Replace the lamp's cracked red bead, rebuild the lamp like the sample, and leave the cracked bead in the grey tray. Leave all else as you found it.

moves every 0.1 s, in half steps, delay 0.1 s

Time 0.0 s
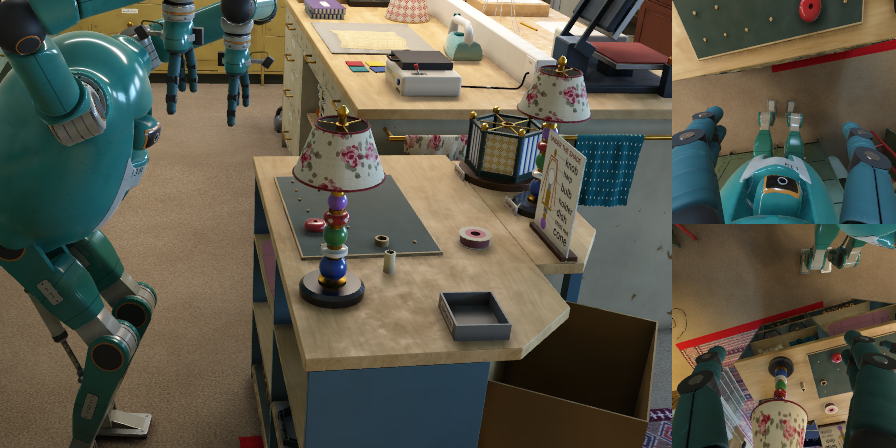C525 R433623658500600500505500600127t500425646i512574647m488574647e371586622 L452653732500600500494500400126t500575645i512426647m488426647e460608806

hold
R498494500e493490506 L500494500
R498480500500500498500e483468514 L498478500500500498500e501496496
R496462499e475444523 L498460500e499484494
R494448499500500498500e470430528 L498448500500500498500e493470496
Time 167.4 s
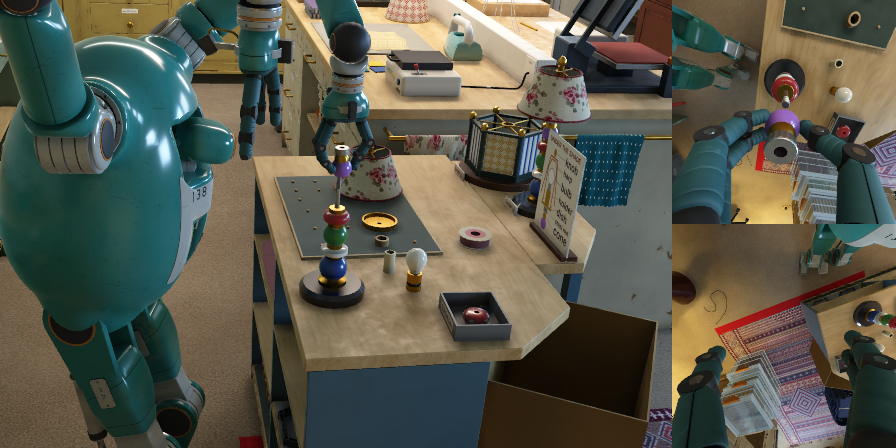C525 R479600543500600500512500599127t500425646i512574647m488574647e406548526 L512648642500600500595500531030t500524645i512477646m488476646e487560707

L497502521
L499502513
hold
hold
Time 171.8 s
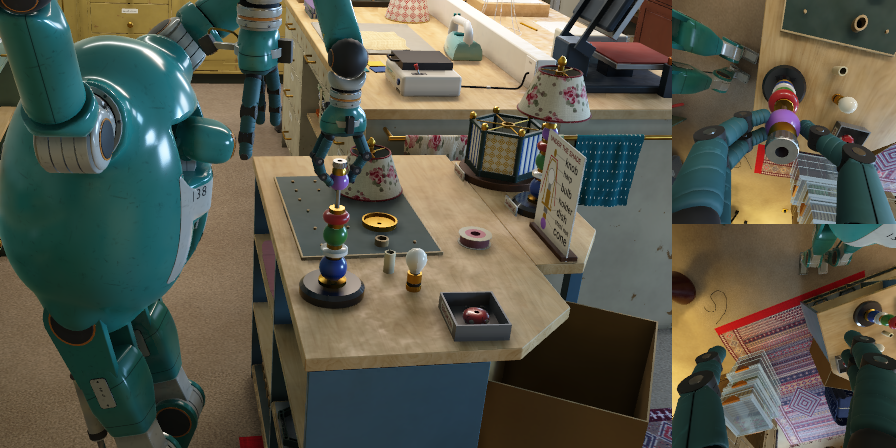C525 R479599543500600500512500599127t500425646i512574647m488574647e406547526 L512656645499600500595501532030t500524645i512477646m488476646e489562707

hold
hold
hold
L500502500
L500506500
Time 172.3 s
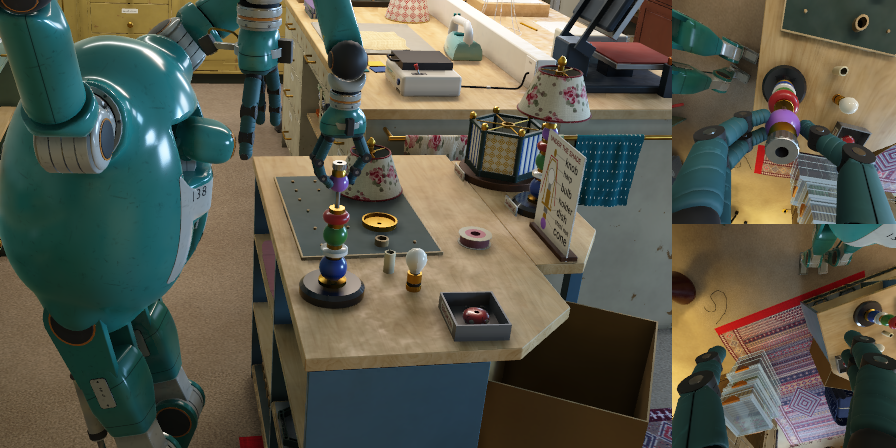C525 R479600543500600500512500599127t500425646i512574647m488574647e406547526 L512657645499600500595501532030t500524645i512477646m488476646e489563707

L500508500
L500508500
L500510500
L500510500
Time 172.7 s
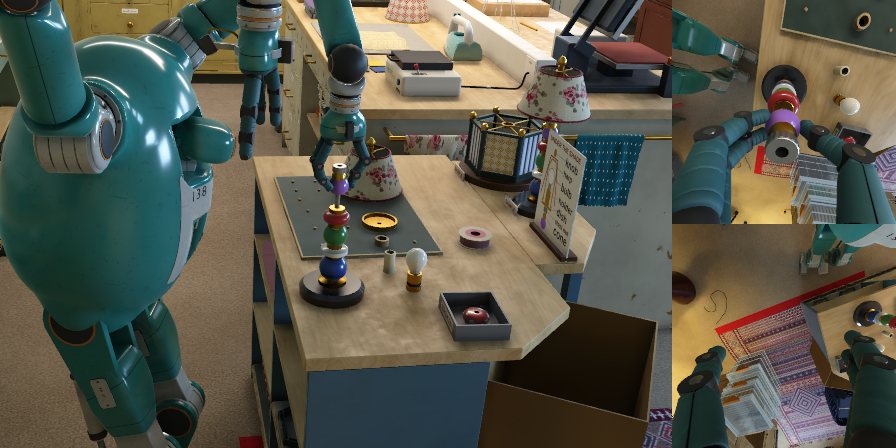C525 R479600543500600500512500599127t500425646i512574647m488574647e406547526 L512659645499600500595501532030t500524645i512477646m488476646e490563706

L500508500
hold
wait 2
L500500500
L500506500
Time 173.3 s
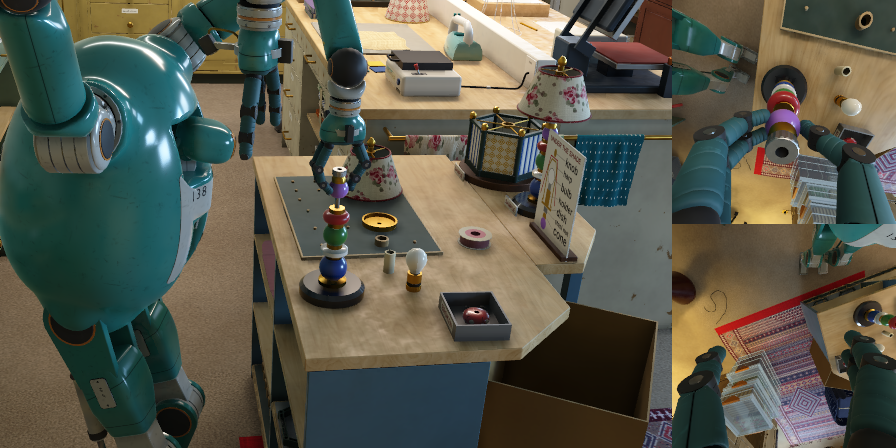C525 R479600543500600500512500599127t500425646i512574647m488574647e406547526 L512660645499600500595501532030t500524645i512477646m488476646e491564706

L500510500
L500510500
L500510500
L500510500
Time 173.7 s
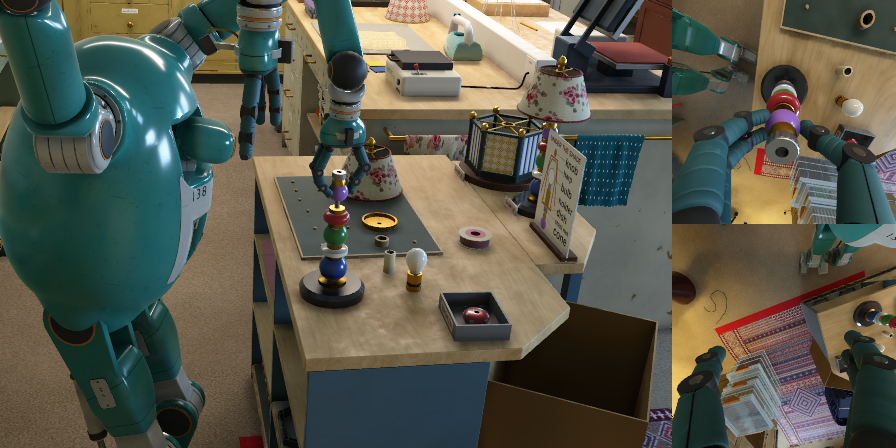C525 R479600543500600500512500599127t500425646i512574647m488574647e406547526 L512662645499600500595501532030t500524645i512477646m488476646e491565706

L500510500
L500510500
L500510500
L500510500
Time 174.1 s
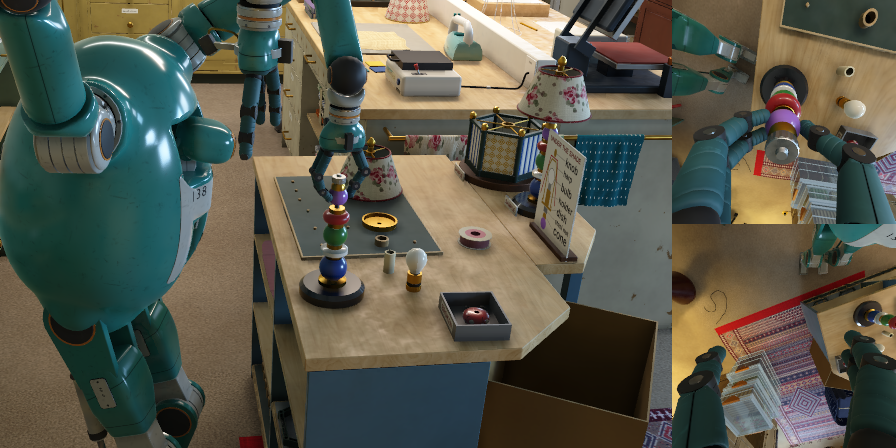C525 R479600543500600500512500599127t500425646i512574647m488574647e406547526 L512665645499600500595501532030t500524645i512477646m488476646e492566705

L500510500
L500510500
L500510500
L500510500
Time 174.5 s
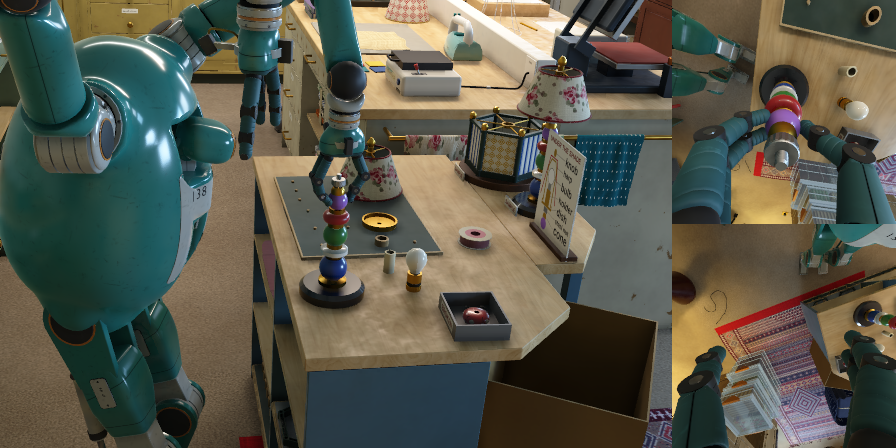C525 R479599543500600500512500599127t500425646i512574647m488574647e406547526 L512667645499600500595501532030t500524645i512477646m488476646e493567704

L500500500
L500498500
hold
hold
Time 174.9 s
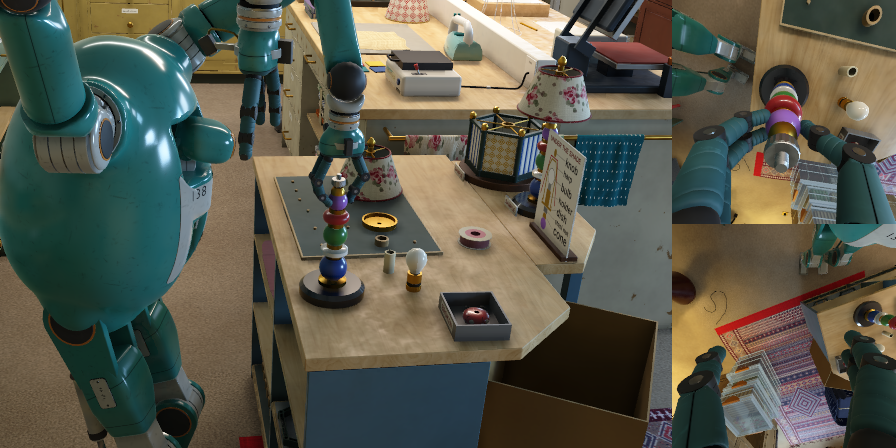C525 R479600543499600500512500599127t500425646i512574647m488574647e406547526 L512667645499600500595501532030t500524645i512478646m488477646e493567704

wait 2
Lt500488497i500509498m500509498
Lt500495499i500504499m500504499
Lt500501500i500499500m500499500
Lt500502500i500498500m500498500
Lt500503500i500497500m500497500
Lt500503500i500497500m500497500
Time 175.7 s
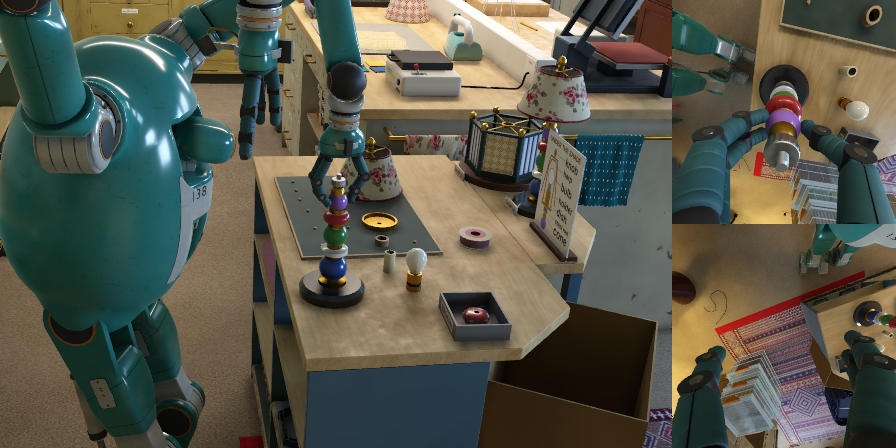C525 R479600543500600500512500599127t500425646i512574647m488574647e406547526 L512667645499600500595501532037t500528646i512474646m488473646e493567704

hold
Lt500502500i500498500m500499500
hold
L498494499500476500500i500498500m500499500
L498484499500446500500t500497500i500502501m500501501
L498478499500426500500t500495500i500504501m500504501
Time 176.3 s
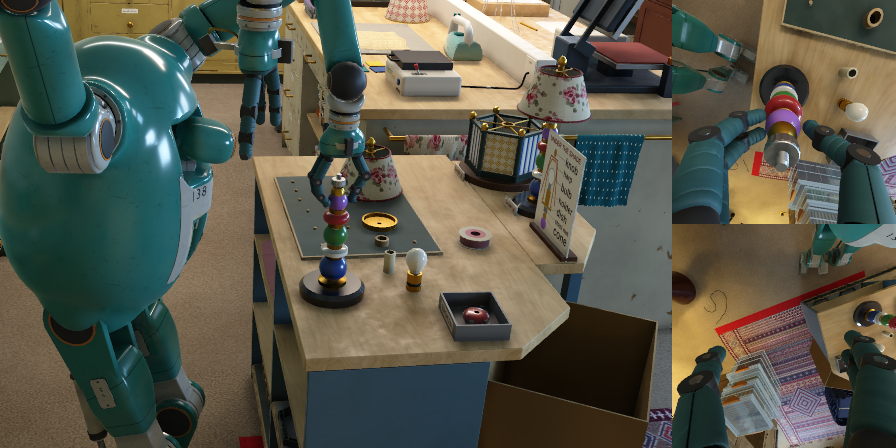C525 R479600543499600500512500599127t500425646i512574647m488574647e406547526 L512667645499600500592501538041t500530646i512472646m488472646e493566704

L498476499500416500500i500505500
L498474499501412498500t500496499i500503499m500503499
L499474502501410498500t500499500m500502500e474462479
L499476502500416500500m500501500
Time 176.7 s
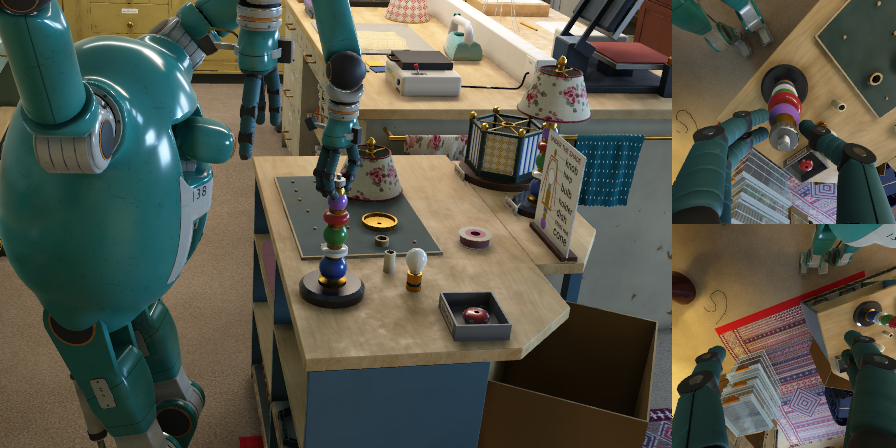C525 R479600543499600500512500599127t500425646i512574647m488574647e406547526 L511661645500600500547500588031t500524645i512476646m488476646e487558701

L500478500500426500500t500498500i500502500m500502500
L500486500500452500500t500495500i500504500m500505500
L502494501500480500500t500495500m500505500
Lt500495500i500504500m500505500
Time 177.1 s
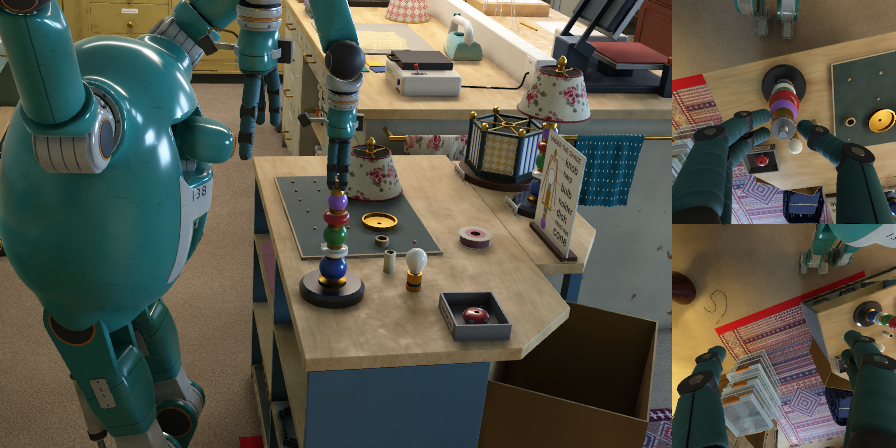C525 R479600543500600500512500599127t500425646i512574647m488574647e406547526 L511657645500600500505500600028t500523645i512478646m488478647e484554699

L500500500t500495500i500504500m500505500
Lt500499500i500504500m500505500
Li500504501m500500499
Lt500500499i500504500m500500499
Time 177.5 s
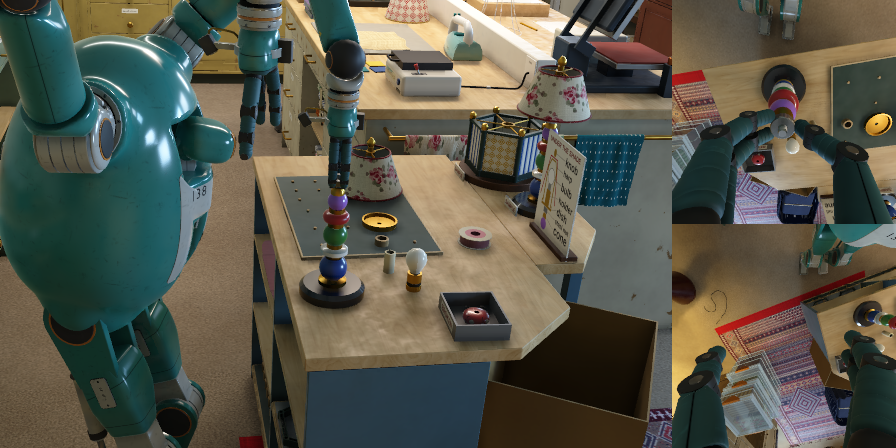C525 R479600543500600500512500599127t500425646i512574647m488574647e406547527 L511657645500600500503500600020t500520646i512483647m488482647e484554699

Lt500495499i500501500m500504499
Lt500488496i500505497m500509498
Lt500485494i500508496m500512496
Li500509496m500511496
Lt500486495m500511496
Lt500486495
Li500509497m500512496
Lt500485494
L500500500500506500500i500510497
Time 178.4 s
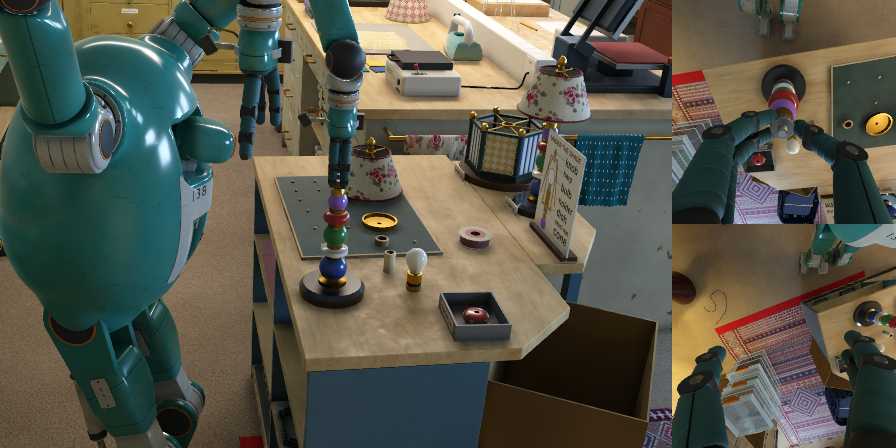C525 R479599543500600500512500599127t500425646i512574647m488574647e406547526 L511657645500600500503500600017t500518645i512484646m488483646e484554699

L500500500500514500500m500513496
L501500498500532500500t500484494i500510496
L500500500500552500500i500511496
L500500500500576500500t500483492m500513495
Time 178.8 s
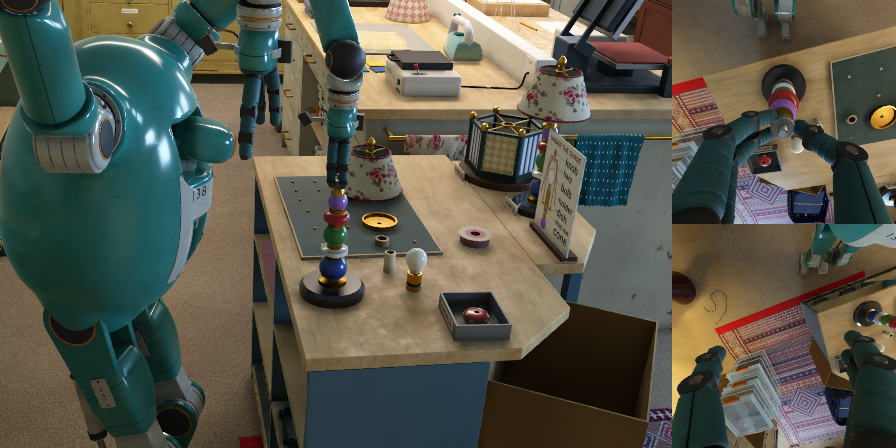C525 R479599543500600500512500599127t500425646i512574647m488574647e406547526 L512657645500600500516500599017t500518645i512485646m488484647e485555700

L503500499500598500500t500482492i500512495m500514495
L503500499502610501500
L503500499500614500500
L501500498500614500500e511522518
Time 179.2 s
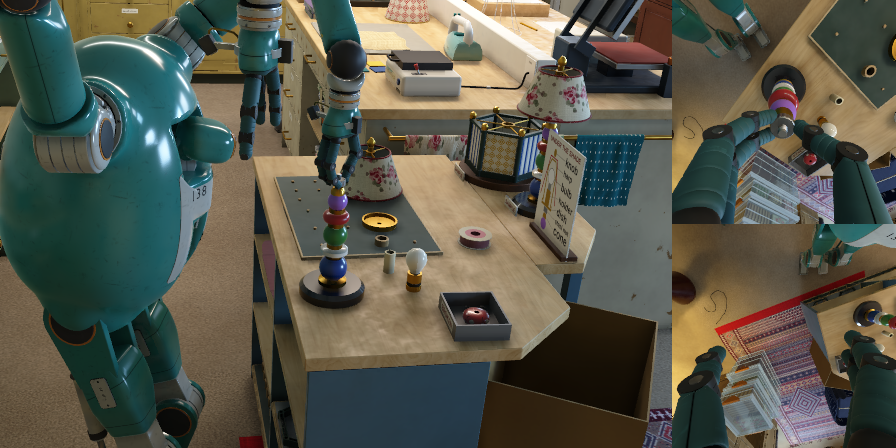C525 R479600543500600500512500599127t500425646i512574647m488574647e406547526 L512657645500600500574500567016t500517645i512485646m488484647e488560705

L501500498501614498500
L501500498501616498500
L501500498500616500500
L501500498500614500500
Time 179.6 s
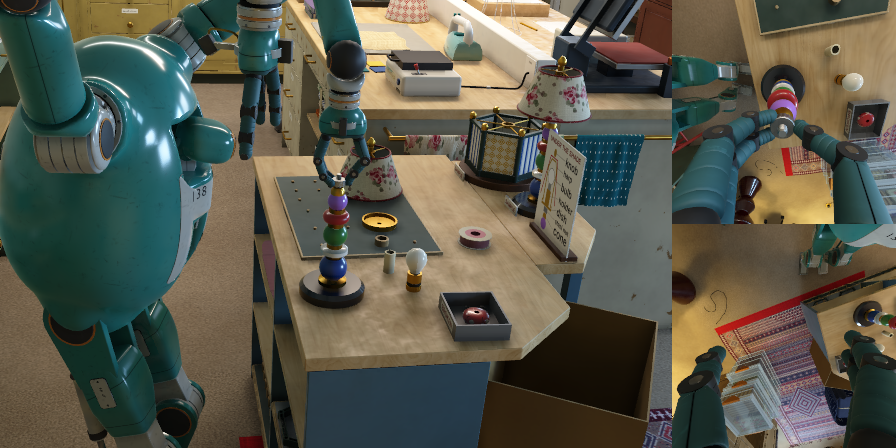C525 R479600543500600500512500599127t500425646i512574647m488574647e406547526 L512657645500600500597500477016t500517645i512485646m488484647e492568710

L501500498500614500500e509520509
L501500498500614500500
L499500497501614498500
L499500497501614498500
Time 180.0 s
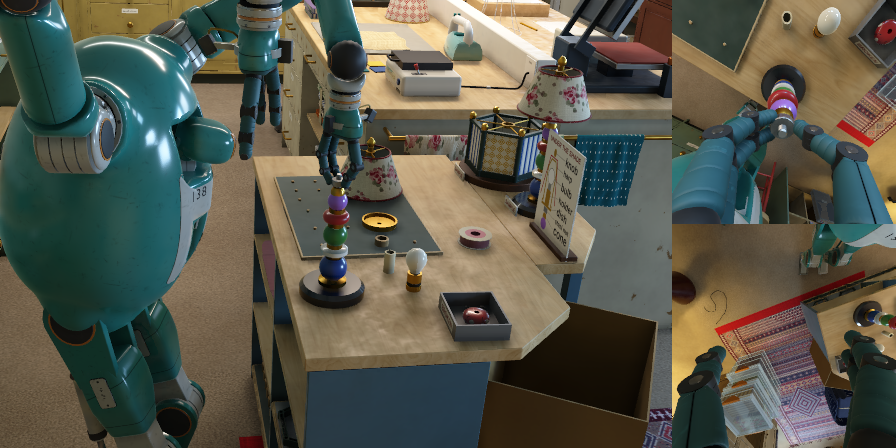C525 R479600543500600500512500599127t500425646i512574647m488574647e406548526 L512657644500600500556500417016t500517645i512485646m488484647e493571712

L498500499500614500500e506516507
L500500500500614500500
L498500499500616500500
L498500499500614500500e506518507
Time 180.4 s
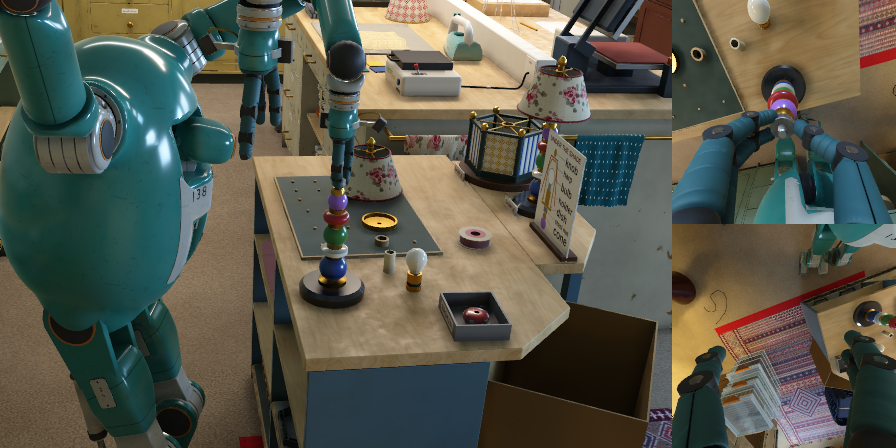C525 R479599543500600500512500599127t500425646i512574647m488574647e406548526 L512657644500600500474500403016t500517645i512485646m488484647e495575714

L500500500500614500500
L499500502500616500500
L499500502500616500500e504516506
L499500502500614500500
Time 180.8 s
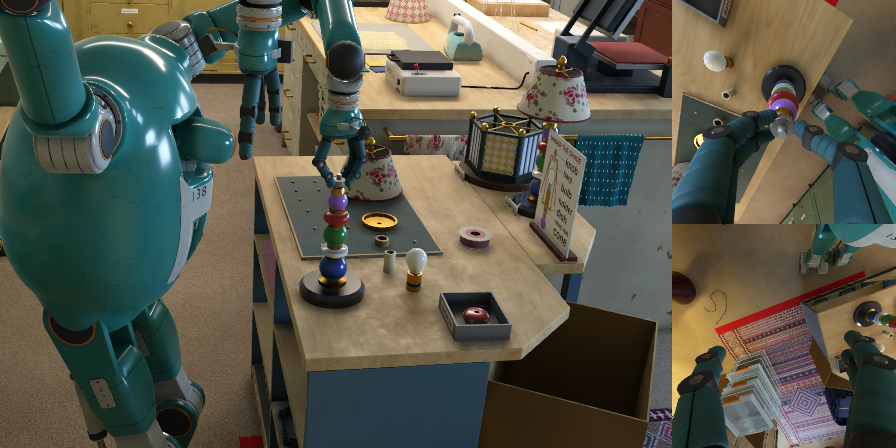C525 R479599543500600500512500599127t500425646i512574647m488574647e406547526 L511657644500600500410500456016t500517645i512485646m488484647e496580716

L499500502500614500500
L499500502500614500500e504514502
L501500503502614501500
L502500501502592501500
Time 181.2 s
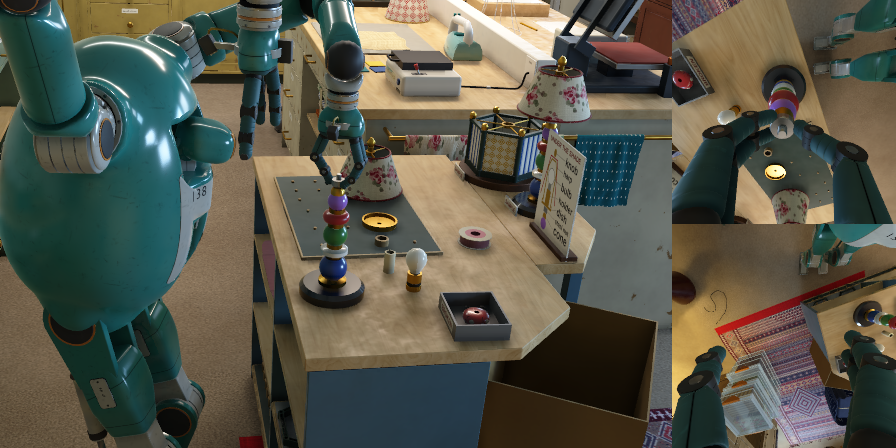C525 R479600543500600500512500599127t500425646i512574647m488574647e406547526 L511657645500600500408500539016t500517645i512485646m488484647e497583717

L502500501500564500500
L500500500500536500500
L500500500
hold
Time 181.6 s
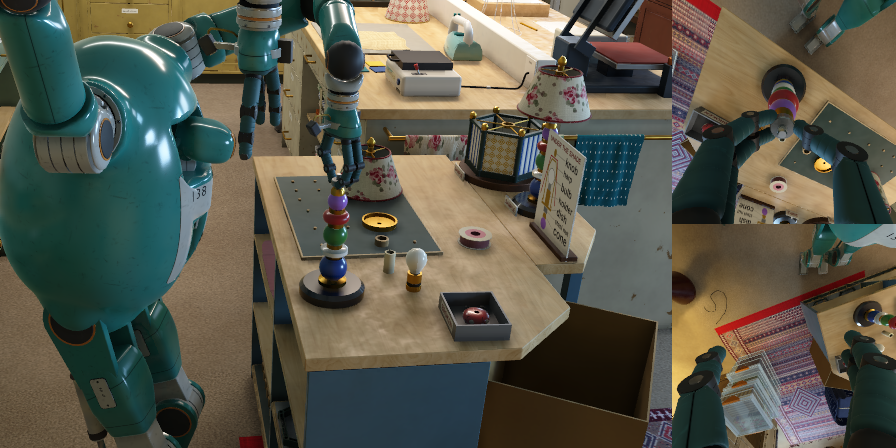C525 R479599543500600500512500599127t500425646i512574647m488574647e406547526 L511657645500600500439500579016t500517645i512485646m488484647e497585718

hold
L500500500500498500500t500489496i500508497m500509497
L500500500500496500500t500498500i500501500m500502500
L500500500500490500500t500501500i500499500m500499500
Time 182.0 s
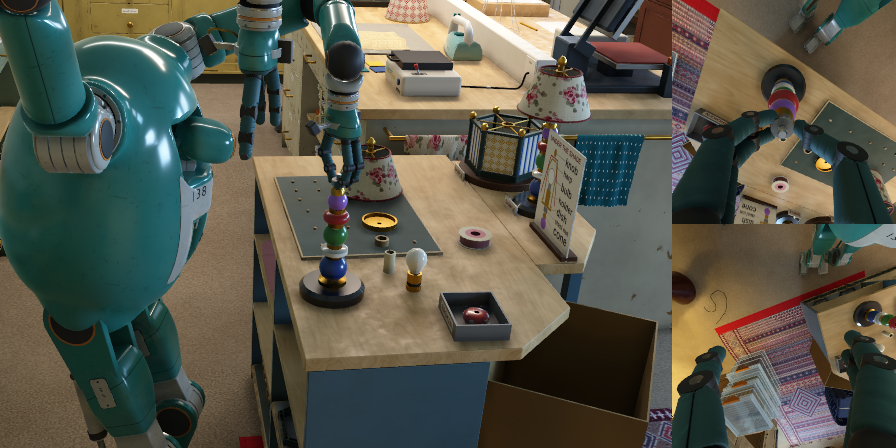C525 R479600543500600500512500599127t500425646i512574647m488574647e406547526 L511657645500600500439500579017t500518645i512484646m488484647e498585718

L500500500500482500500t500502500i500498500m500498500
L500502500500460500500t500503500i500496500m500497500e496490498
L500502500500434500500t500505500i500494500m500494500
L500500500500408500500t500505499i500494500
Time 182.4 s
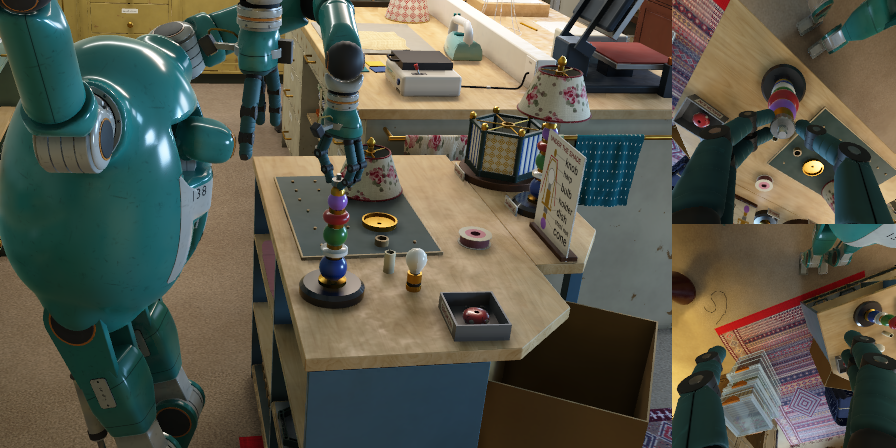C525 R479599543500600500512500599127t500425646i512574647m488574647e406547526 L511657645500600500422500563024t500521646i512481646m488480647e497585717

L500500500498392499500t500503499i500496500e497484497
L500500500498384499500
L500500500500382500500m500500499
L501498498500382500500e493478492
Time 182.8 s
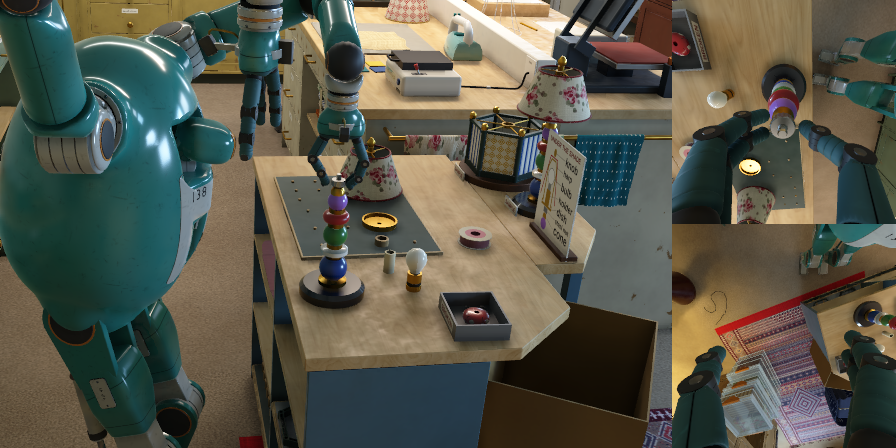C525 R479600543499600500512500599127t500425646i512574647m488574647e406548526 L511657645500600500403500477032t500525645i512476646m488476647e496581716

L501498498498382499500
L501498498498384499500
L500502500499382502500e495482491
L501500498500382500500
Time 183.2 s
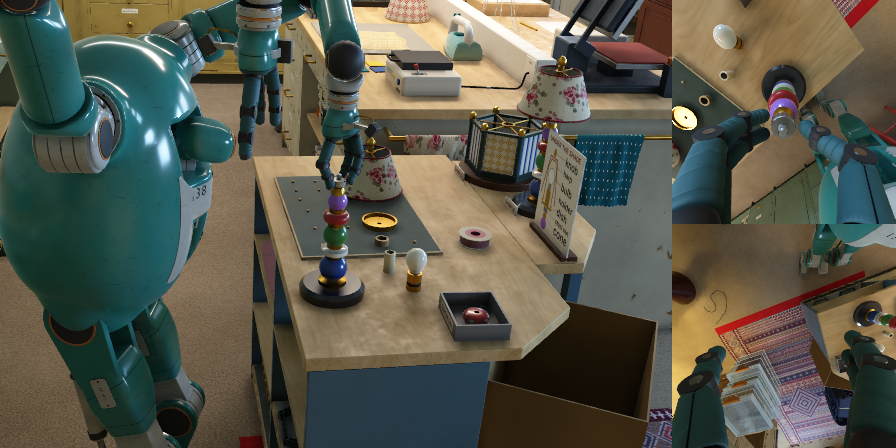C525 R479600543499600500512500599127t500425646i512574647m488574647e406547527 L511657644500600500446500416032t500525645i512476646m488477646e495578715

L501500498500382500500
L500500500500382500500e493478490
L502500501500382500500
L502500501500384500500
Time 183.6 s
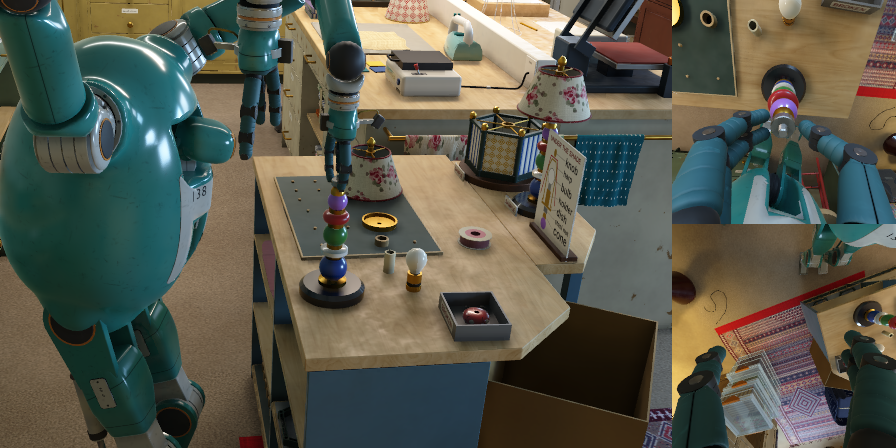C525 R479600543499600500512500599127t500425646i512574647m488574647e406547526 L512657644500600500531500405032t500525645i512476646m488477646e494573713

L500498500500382500500e490476489
L500498500500382500500
L500500500500382500500
L500502500500382500500e490474484
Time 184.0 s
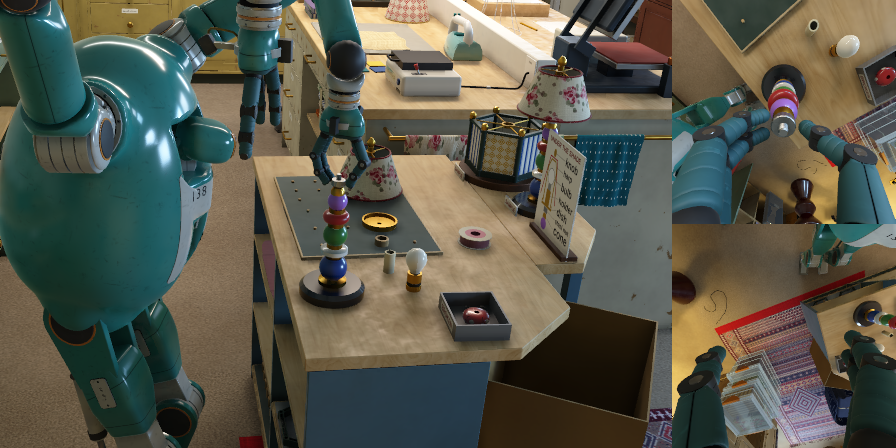C525 R479599543500600500512500599127t500425646i512574647m488574647e406547526 L512657644500600500593500463032t500525645i512476646m488477646e492568711

L502500501500382500500
L500498500500384500500
L499500502500382500500e485470480
L499500502500382500500
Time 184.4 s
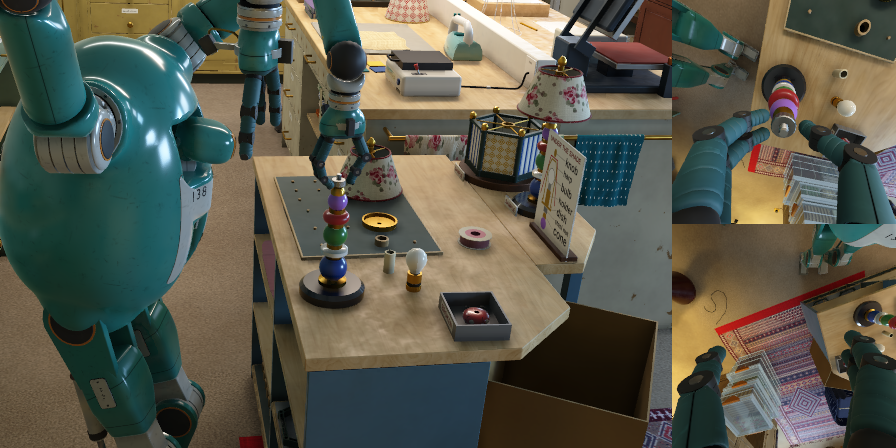C525 R479600543500600500512500599127t500425646i512574647m488574647e406548526 L512657645500600500588500548032t500525645i512476646m488477646e490563707

L500500500500386500500t500497500i500504500m500503500
L498500499500404500500t500496500m500504500
L500500500500428500500i500504500
L499500502500460500500t500496500i500504500m500504500
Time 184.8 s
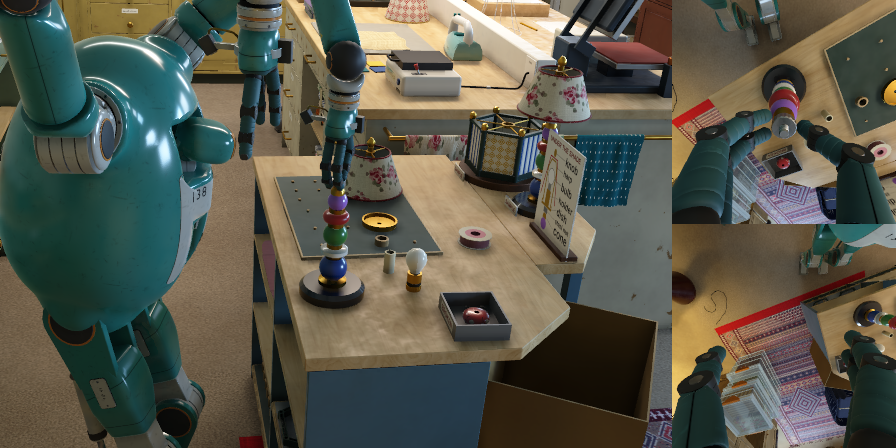C525 R479600543499600500512500599127t500425646i512574647m488574647e406548526 L512657645500600500525500597025t500522645i512480646m488480646e486557702

L499500502500488500500t500496500i500504500m500504500
L500500500500506500500i500504500m500504500
L501500498500518500500t500501500i500504500m500499500
L500500500500536500500t500499500i500501500m500500501
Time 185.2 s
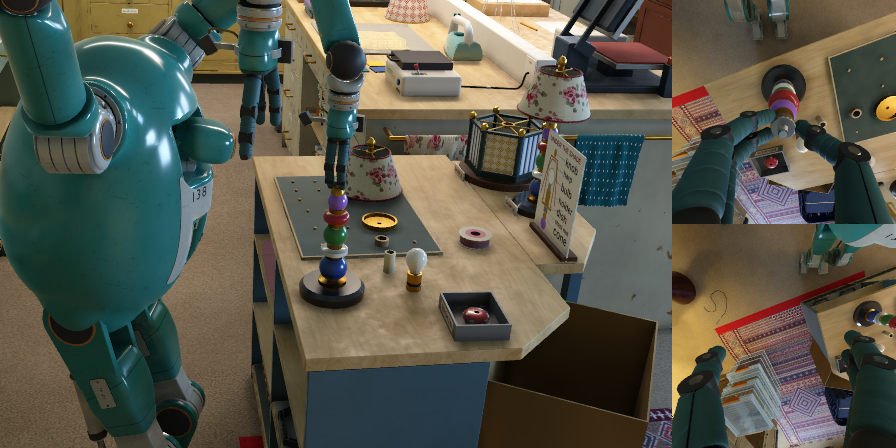C525 R479600543500600500512500599127t500425646i512574647m488574647e406548526 L512657645500600500522500597021t500520645i512483647m488482646e486556701

L500500500500558500500t500492497i500504498m500505498
L500500500500584500500t500485495i500509497m500510497
L503500499500604500500t500489496i500507497m500507497e511522518
L502500496500614500500t500488496m500508497
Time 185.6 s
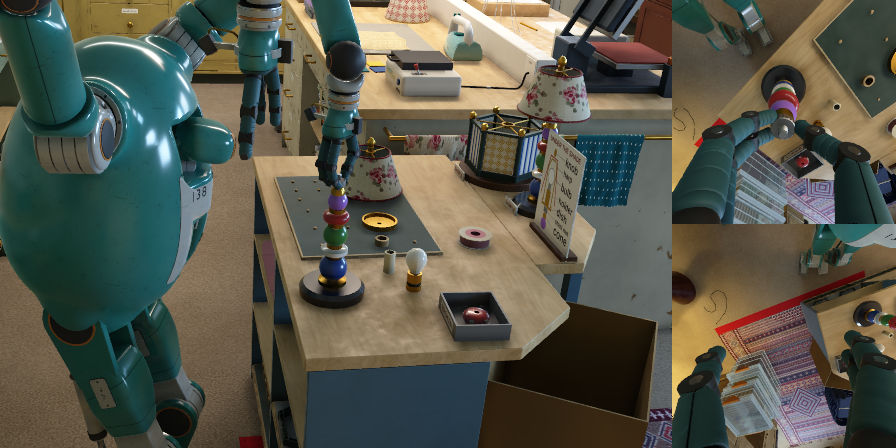C525 R479600543499600500512500599127t500425646i512574647m488574647e406547526 L512657645500600500574500567018t500519645i512485646m488483646e489561706

L502500496500618500500t500487495i500508497m500510497
L501500498500618500500t500486495i500509497
L499500497500618500500t500484493i500510496m500511496
L499500497500616500500t500483493i500511496m500513495e509520513
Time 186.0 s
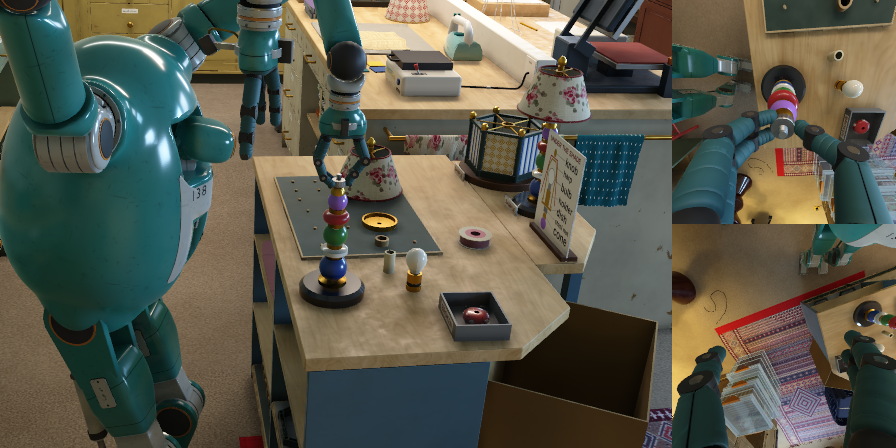C525 R479600543500600500512500599127t500425646i512574647m488574647e406547527 L512657645500600500599500486017t500518645i512485646m488483646e492567710

L499500497500616500500
L497500497500618500500
L496500498500618500500
L496500498500618500500e507518510
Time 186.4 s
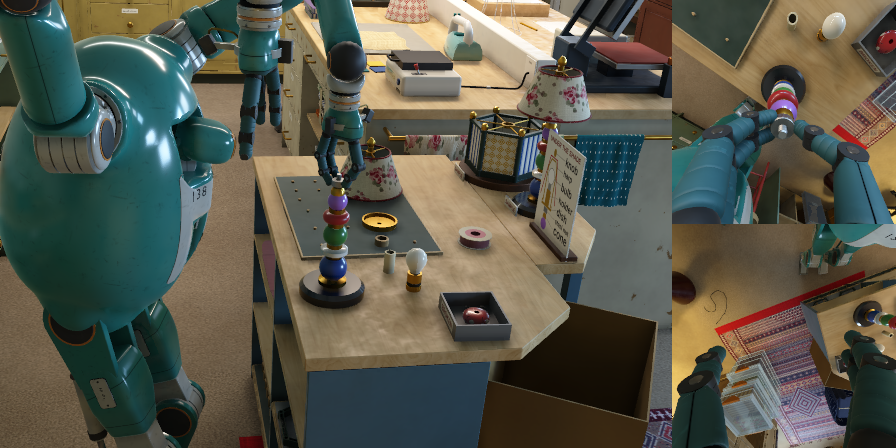C525 R479600543500600500512500599127t500425646i512574647m488574647e406547526 L512657644500600500562500421017t500518645i512485646m488483646e493571712

L496500500500618500500
L497500501500618500500
L497500501502618501500e506518507
L497500501502616501500
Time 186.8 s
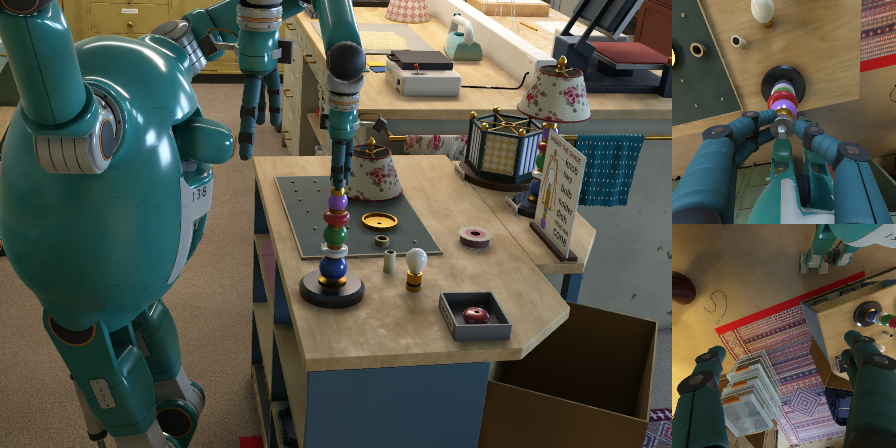C525 R479600543499600500512500599127t500425646i512574647m488574647e406548526 L512657644500600500479500402017t500518645i512485646m488483646e495576714

L497500501500616500500
L498500504500618500500e505516509
L498500504500618500500
L499500502502618501500
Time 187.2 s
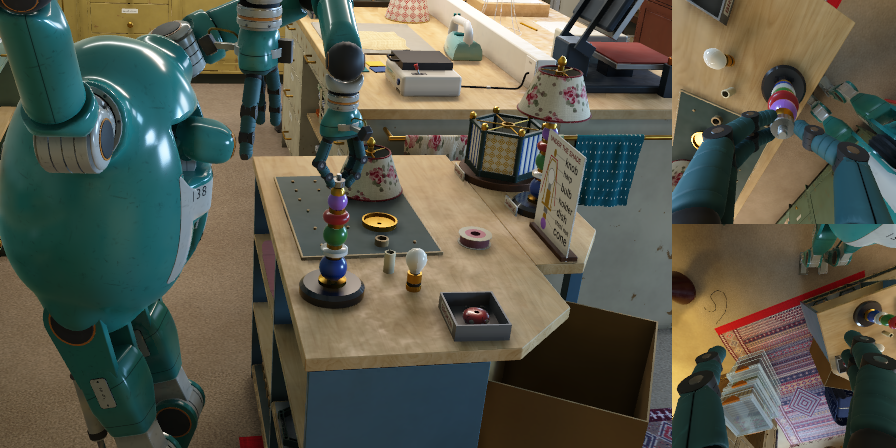C525 R479600543499600500512500599127t500425646i512574647m488574647e406547526 L511657644500600500411500454017t500518645i512485646m488483646e496579716

L501500503502618501500e504516506
L501500503500616500500
L501500503500616500500
L501500503500618500500e502512505
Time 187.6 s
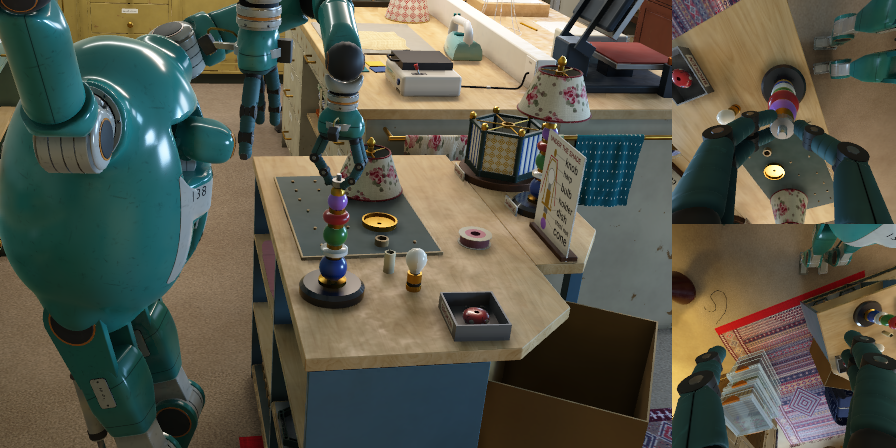C525 R479599543500600500512500599127t500425646i512574647m488574647e406547526 L511657645500600500412500548017t500518645i512485646m488483646e497585717

L501500503500614500500
L502500501500588500500
L502500501500558500500
L502500501500530500500
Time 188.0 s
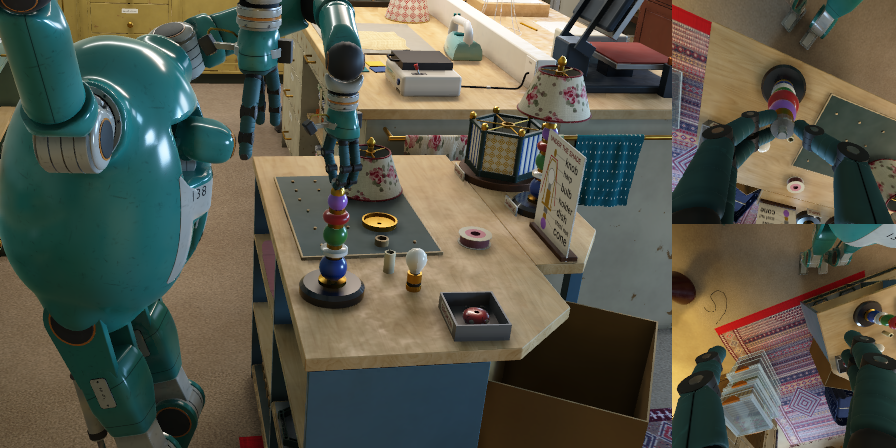C525 R479600543500600500512500599127t500425646i512574647m488574647e406547526 L511657645500600500456500590017t500518645i512485646m488483646e498586718

hold
hold
Lt500487495i500509497m500509497
L502500501500496500500t500496498i500503499m500503499
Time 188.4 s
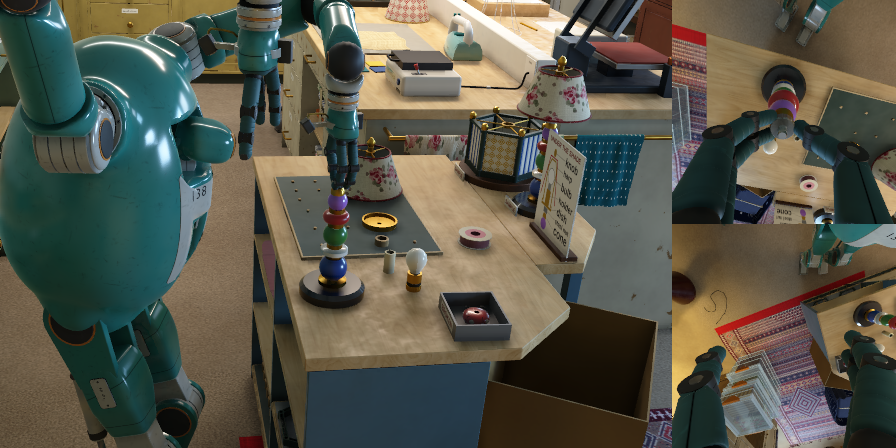C525 R479600543500600500512500599127t500425646i512574647m488574647e406547526 L511657645500600500464500593017t500518645i512485646m488483646e498587718

L502500501500490500500t500501500i500499500m500499500
L502500501500480500500t500502500i500498500m500498500
L502500501500458500500t500503500i500497500m500497500e498488495
L502500501500434500500t500503500i500496500m500496500
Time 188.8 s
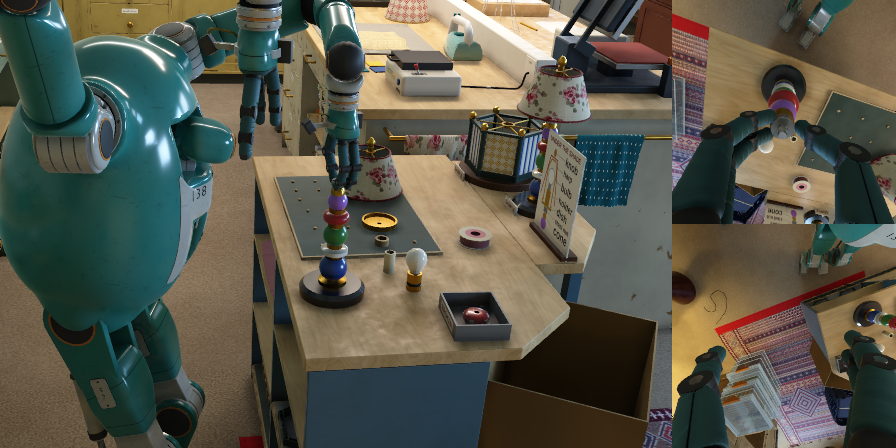C525 R479600543500600500512500599127t500425646i512574647m488574647e406547526 L511657645500600500454500589022t500520645i512483646m488481646e498587718

L500500500500410500500t500503500m500497500
L498500499500394500500i500497500
L498500499500388500500i500497500m500499500e496480494
L499500497500386500500t500501500m500499500
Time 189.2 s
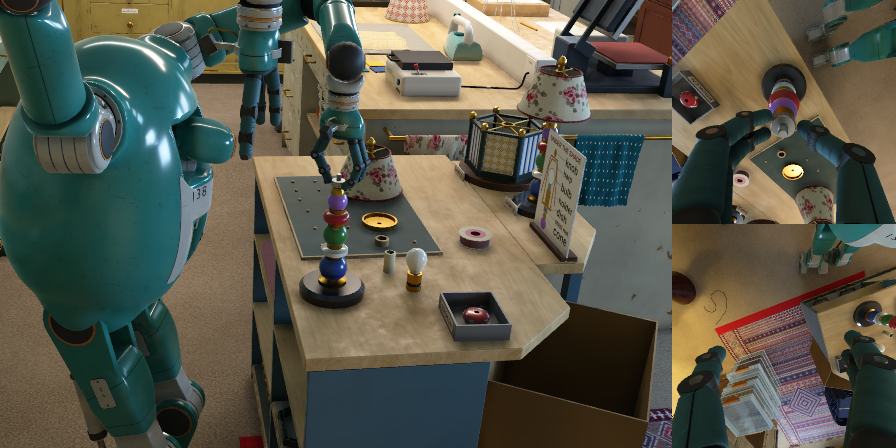C525 R479599543500600500512500599127t500425646i512574647m488574647e406547526 L511657645500600500408500538028t500523645i512479646m488478646e497584718

L499500497500386500500m500499500
L499498497500386500500e494482495
L500500500498386499500
L500500500498386499500
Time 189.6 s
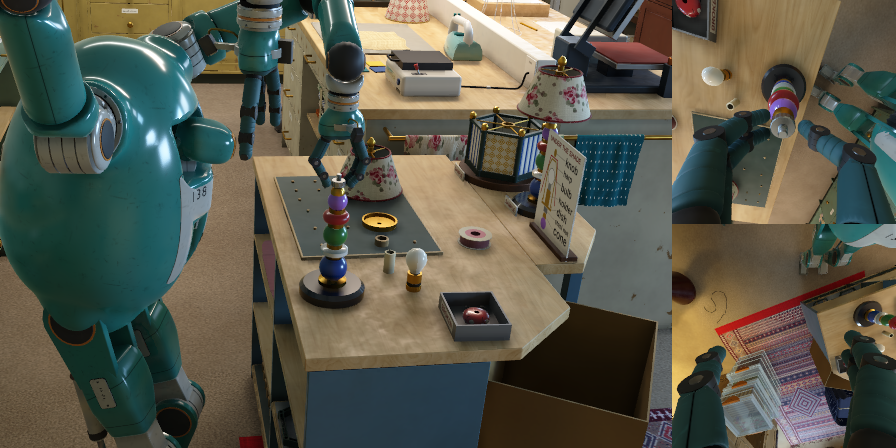C525 R479599543500600500512500599127t500425646i512574647m488574647e406548526 L511657644500600500410500456030t500524645i512477646m488477647e496581716

L500502500500386500500e495482491
L503500499500386500500
L501498498500386500500e493478490
L500500500500386500500
